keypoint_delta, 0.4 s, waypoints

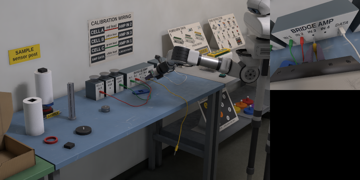R 82 849 2569, -60 59 54, 67 1 74, 12. Base. Camera 1759, 0 34 94, 100 0 0

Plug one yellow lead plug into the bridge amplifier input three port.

R493501507509501509492501490 B500500500
